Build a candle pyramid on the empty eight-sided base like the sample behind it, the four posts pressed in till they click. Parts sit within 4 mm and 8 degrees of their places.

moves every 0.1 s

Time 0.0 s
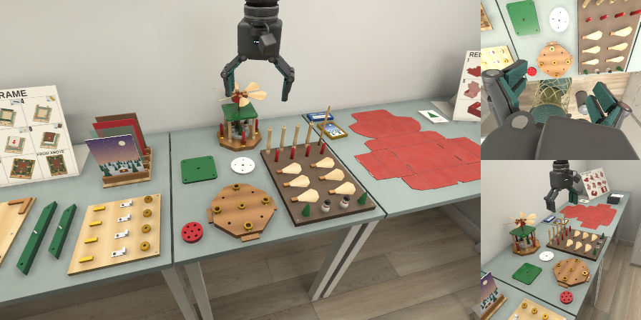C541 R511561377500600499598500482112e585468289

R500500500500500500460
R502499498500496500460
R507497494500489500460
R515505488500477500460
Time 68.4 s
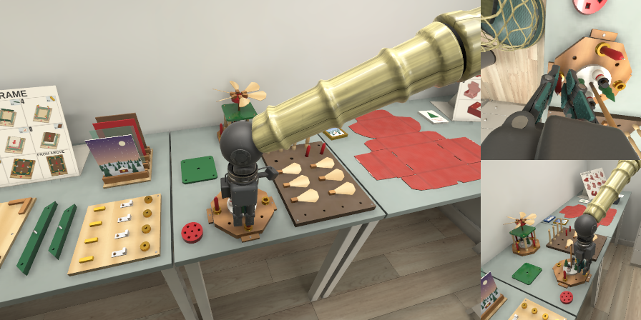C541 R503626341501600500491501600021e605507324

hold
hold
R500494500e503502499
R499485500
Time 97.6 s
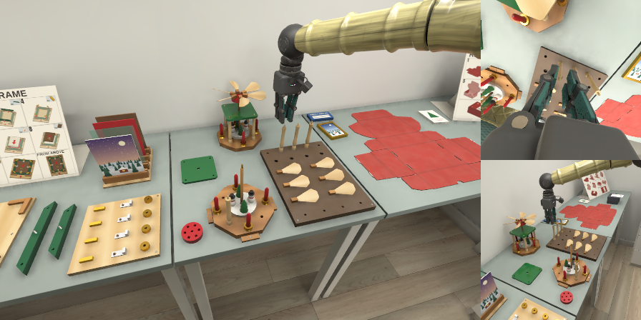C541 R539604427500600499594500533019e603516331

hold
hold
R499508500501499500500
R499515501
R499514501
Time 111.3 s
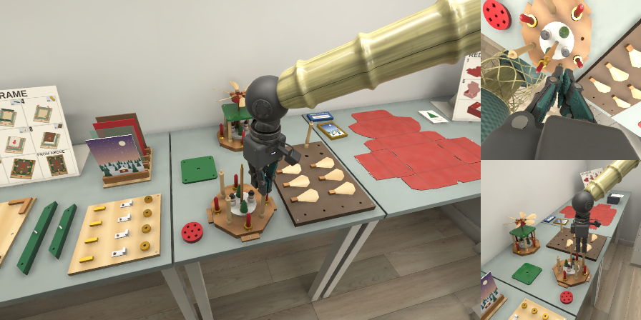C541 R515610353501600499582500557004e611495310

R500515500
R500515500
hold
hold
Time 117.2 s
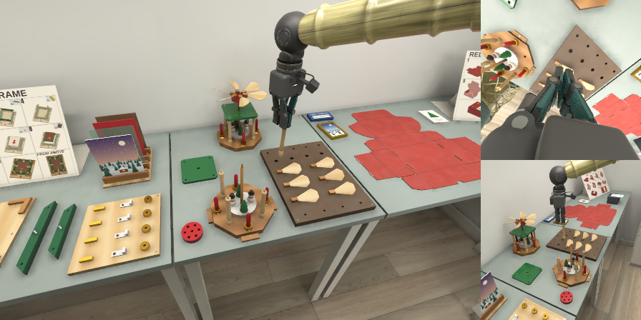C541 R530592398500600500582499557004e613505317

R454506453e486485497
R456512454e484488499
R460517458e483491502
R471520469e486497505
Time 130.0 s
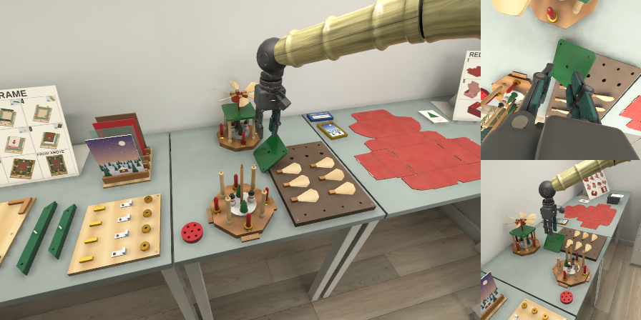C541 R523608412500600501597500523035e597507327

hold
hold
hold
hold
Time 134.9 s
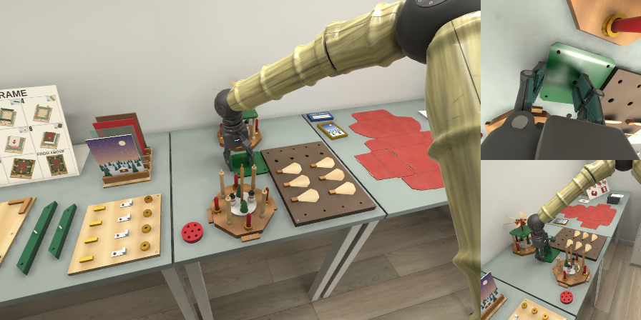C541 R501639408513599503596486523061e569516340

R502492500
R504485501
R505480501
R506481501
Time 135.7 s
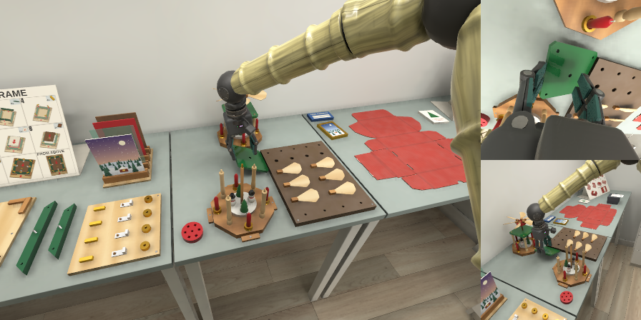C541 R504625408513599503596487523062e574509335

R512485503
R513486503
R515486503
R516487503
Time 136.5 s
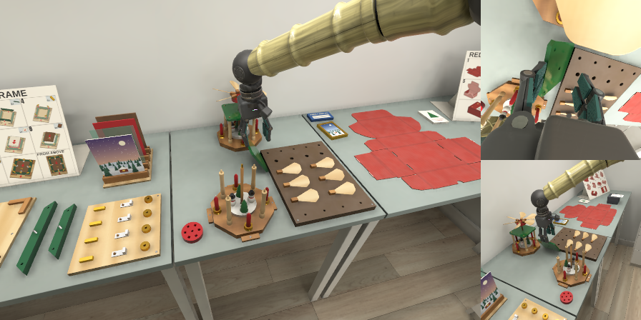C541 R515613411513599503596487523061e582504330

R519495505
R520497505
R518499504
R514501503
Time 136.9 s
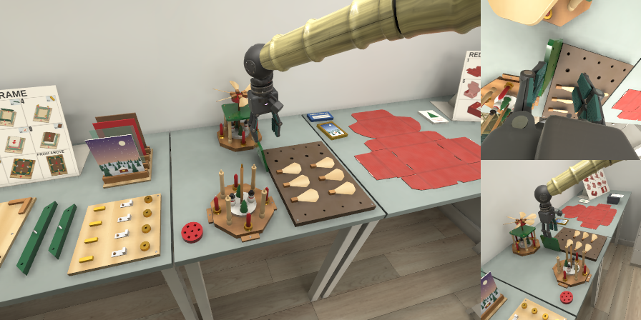C541 R523611413513599503596487523061e587504329

R510502502
R506503502
hold
hold
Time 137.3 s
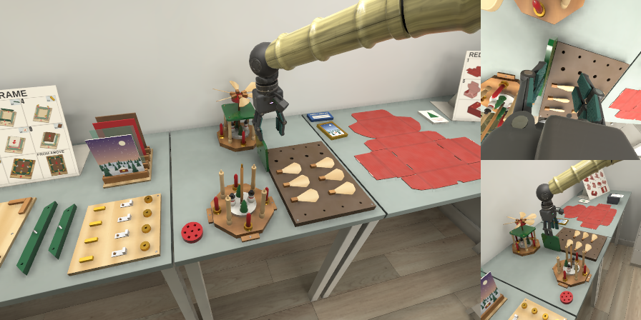C541 R526610414513599503596487523061e589504328

R500503500
hold
hold
R502503501
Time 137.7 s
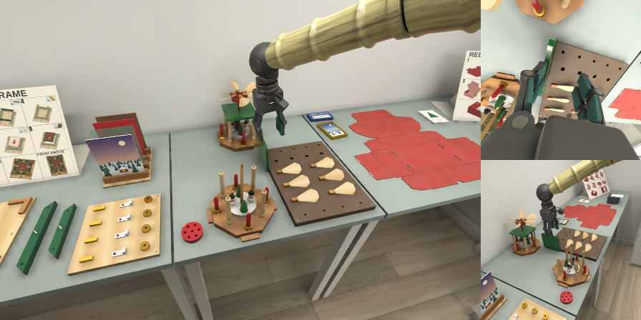C541 R526610414513599503596486523061e589504328

R505503501
R507503502
R506503501
R505503501
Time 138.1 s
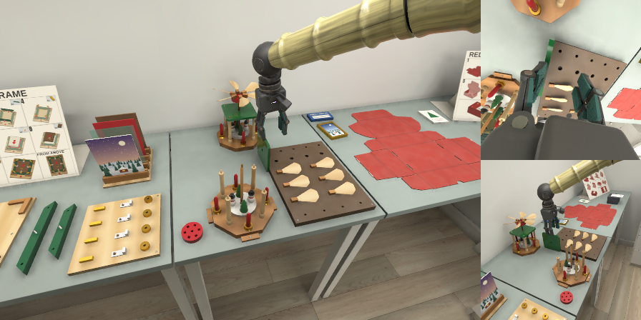C541 R528610414513599503596486523061e590504327

R503503501
R502503500
R501503500
R500499500e503501500
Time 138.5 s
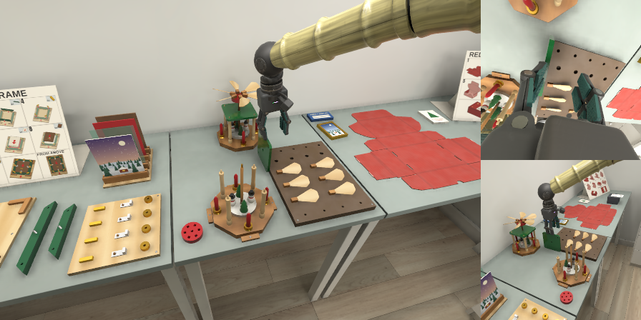C541 R529610414513599503596486523061e591504327

R498495499500500501481
R488496496499500507500
R479501493497500512474
R483512495497500510500
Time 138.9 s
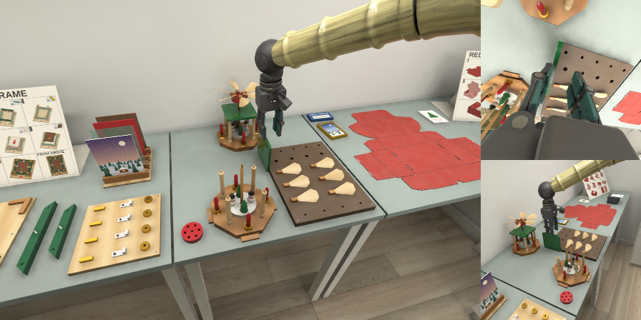C541 R525609413504600501597496523031e594506328

R492520499
R497519500e502510506
R498512499
R500506499
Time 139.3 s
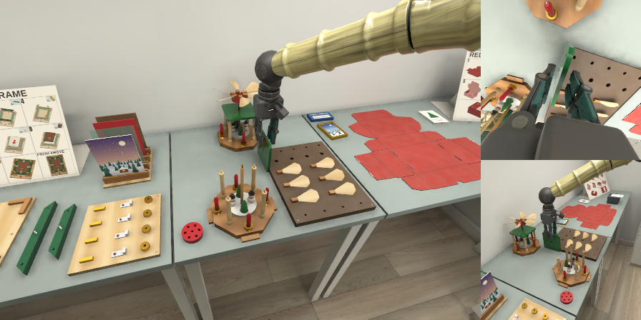C541 R523616412501600500597500523030e595510330

R500503500
hold
R500500500500500500470
hold
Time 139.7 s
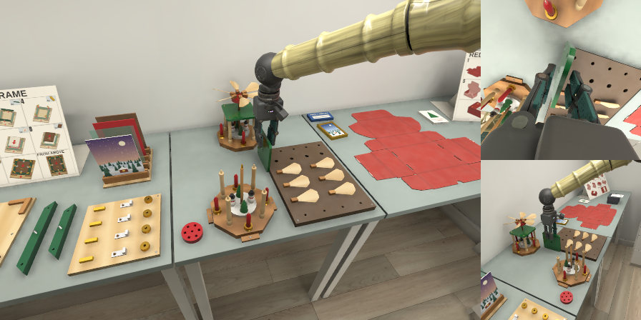C541 R523617412500600500597500523026e595511330

hold
hold
R499500500
hold
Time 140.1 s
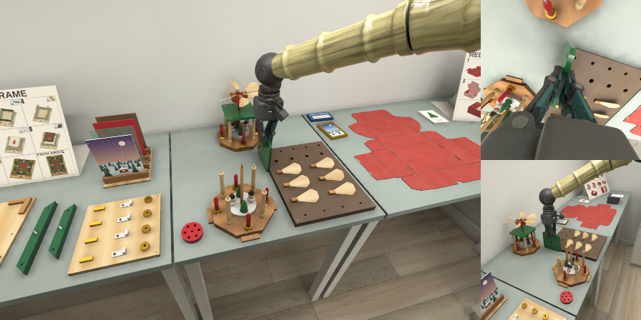C541 R523617412500600500597500523008e595510330

hold
hold
R500490500
R500477499500500501500
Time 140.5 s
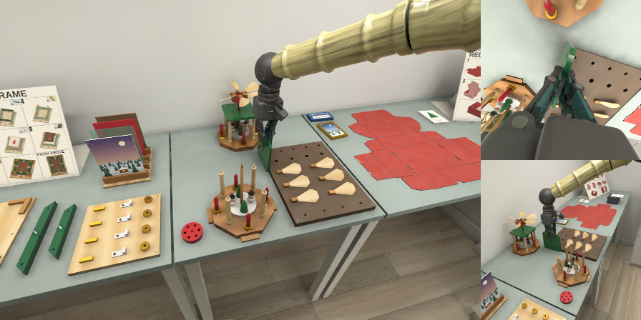C541 R522616412500600500597500523008e595510330

R499460496500500503500e512488487
R499449490498500508500e522489483
R498446479495500518500e543498478
R496449468493500528500e562510474
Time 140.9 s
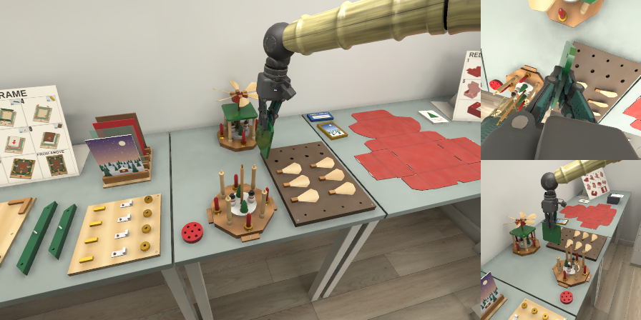C541 R522596408487599497596513523008e606506322

R495457457491500536500e568514468
R493465452489500542500e565515465
R492474450488499545500e562522467
R492484450488499545500e559534472
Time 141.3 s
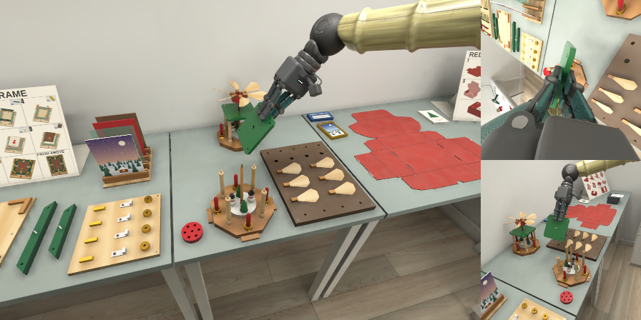C541 R518580388436575485573566518008e632511308

R494495450488500545500e555547478
R494504451489500544500e549556485
R495519456490500539500e538561494
R496532464491500533500e525559503
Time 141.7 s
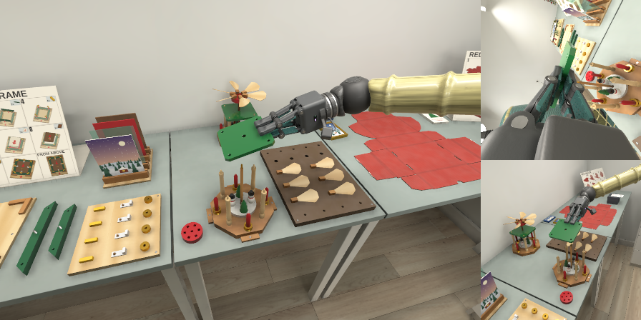C541 R516581368405521478521598505008e652532301

R497535477494500522500e514548507
R498529489498500510500
R499519496499500503500
R499511499
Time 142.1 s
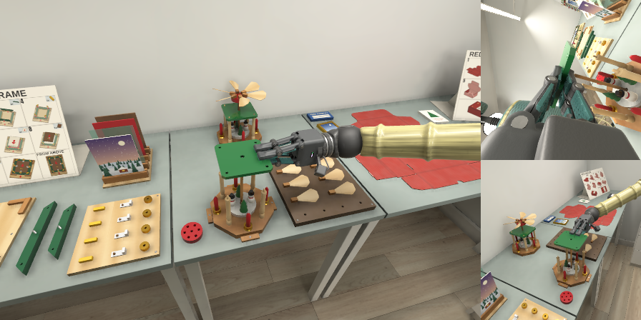C541 R515593361403499477500600499008e656547303

R499506500
hold
hold
R500500499
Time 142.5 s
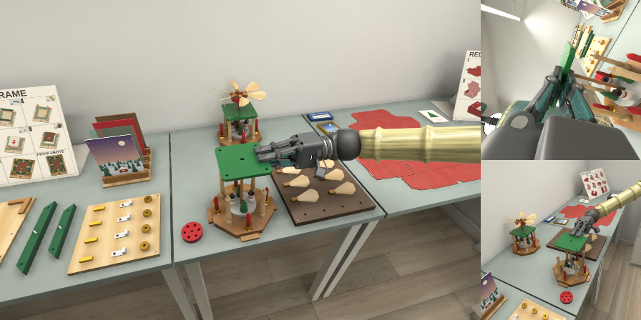C541 R515595361403500477500600499008e656548304

hold
hold
hold
R499505500501499500500
R499512500
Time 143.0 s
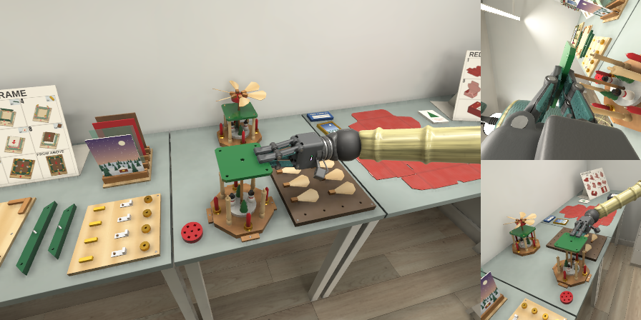C541 R515595361403500477500600500008e656548304

R499519500
R499523500
R499525500
R499525500500500499500
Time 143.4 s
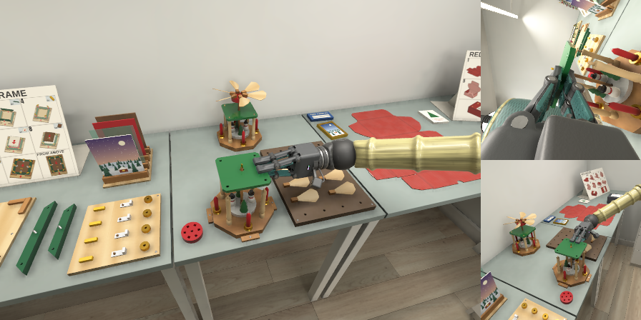C541 R515605361403500477500600500008e655553307

R499520499
R500513499
R500508499500501500500
R500505499500503500500
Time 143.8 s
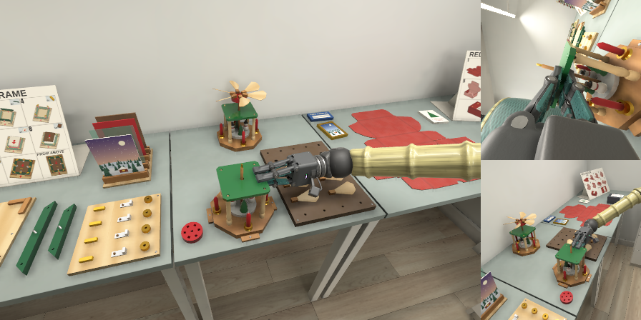C541 R515612361403500477500600500008e655557308

R500503499
R500502499500502500500
hold
hold
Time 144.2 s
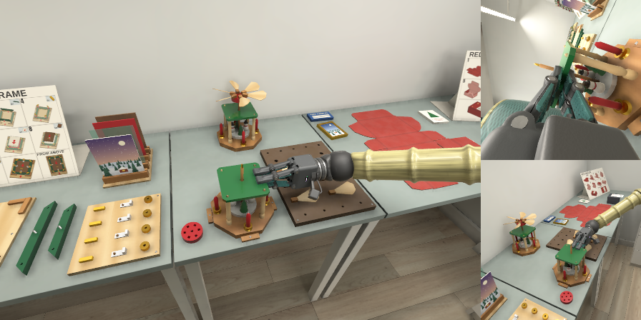C541 R515612361402500480500600500008e656558307

R499501499500500500510
R499501499500500500509
hold
hold
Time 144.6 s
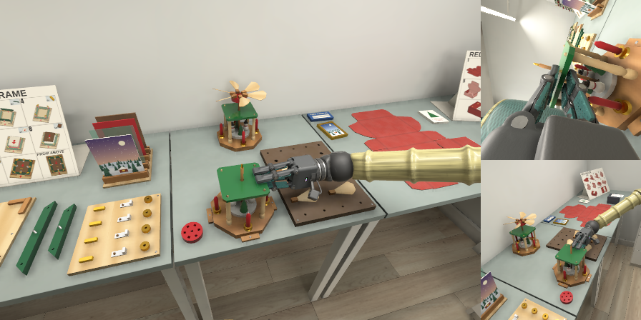C541 R515613361402500480500600499017e656558307

R502499501
R510499503
R519499506
R525499506
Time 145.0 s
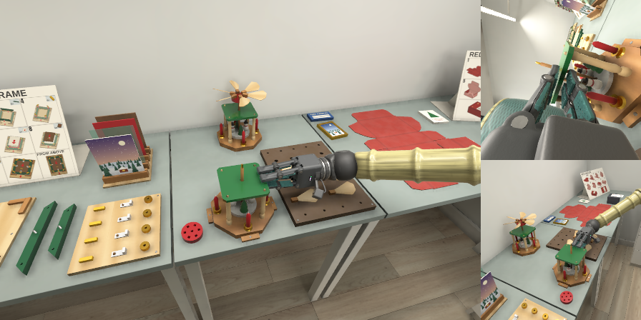C541 R519612362402500480500600500017e658557305

R525498506
R515490503500499500500
R504480501501499500540
R495465498501501497540
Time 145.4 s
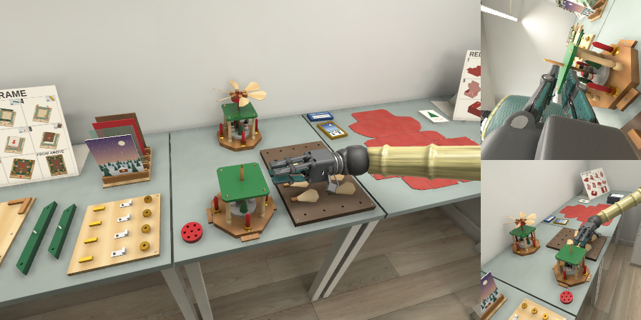C541 R526608364402500479500600500017e660555301

R490453496501502493540
R479449491503505485540e501459481
R468454487504507477520e497456481
R466467486503508475500e488449487
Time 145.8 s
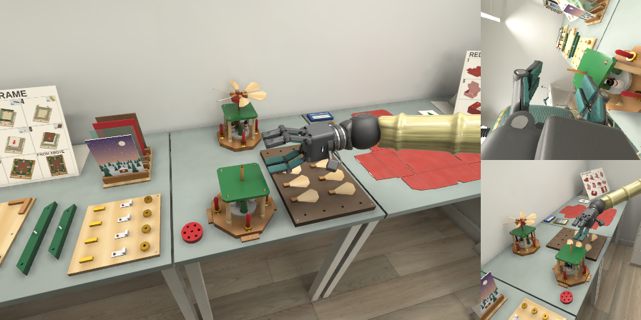C541 R518589360403522486521598503076e659538294

R468480487502508476500e476440493
R468487488502508477500e465432495
R469492487502508477500e454427495
R469496486500508476500e443424495
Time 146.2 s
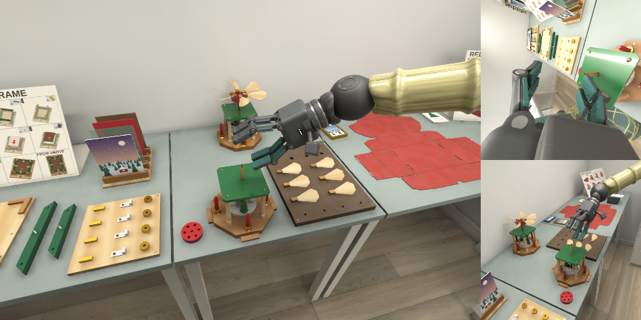C541 R504582355416554498554584501076e645510291

R469500487499508476500e432423493
R469503488500508476500e422426490
R470506488499507477500e416435489
R471510487498508477500e413446490
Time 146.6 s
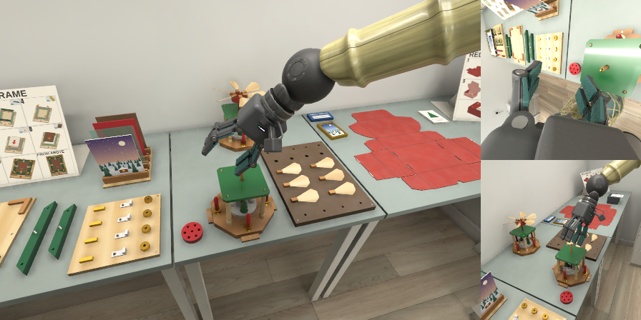C541 R491584349440580505579560493076e614479288

R471513487497508477500e413457492
R470517487497508477500e412467496
R469525487496508476500e413481505
R469532486495508476500e416495515
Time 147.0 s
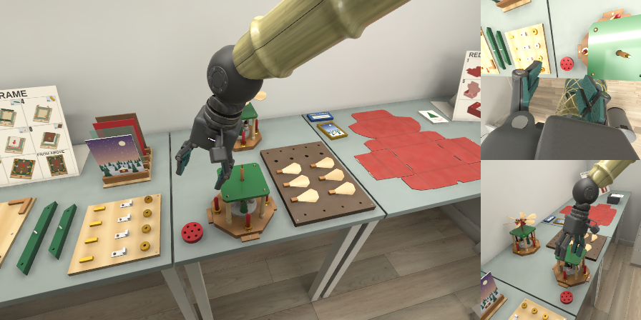C541 R479592344472596506594529480075e576465288

R472542487494507479500e423507524
R476551490495506482500e424514525
R484559494497504488500e433518524
R492561496499502495500e449521523
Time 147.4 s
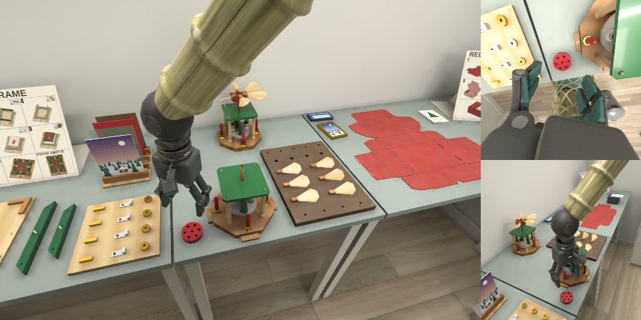C541 R469613339499600500596501471075e544470298

R499553499
R502542500e479519519
R501528500e493515518
R500517500500500500500e500511514
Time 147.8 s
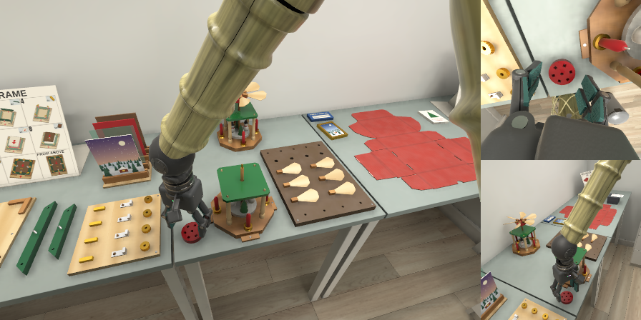C541 R468632339500600500595500470076e534478307

R500508500e501506508
R500503500
R500501500
hold
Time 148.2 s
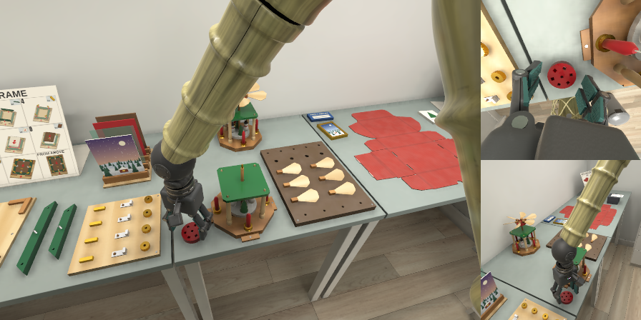C541 R468634339500600499595500470076e534480309

hold
R501507499
R501514498e499509510
R501514499e503511513
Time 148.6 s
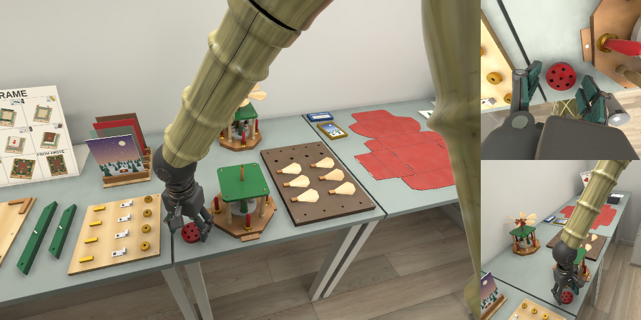C541 R469637339500600500595500470076e533482311

R501509500e504509510
R500505500e502505506
Re499502502
R500501500
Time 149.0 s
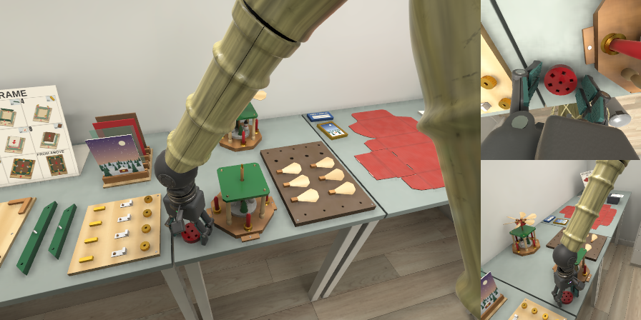C541 R469640339500600499595500470076e534484314

hold
hold
R500500500500500500478
hold
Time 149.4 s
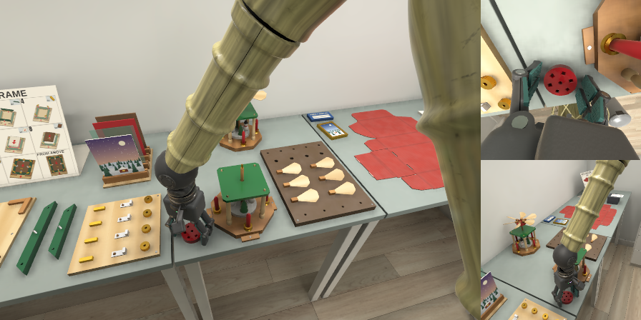C541 R469640339500600499595500470074e534484314

hold
hold
hold
hold
R500489500500500500496
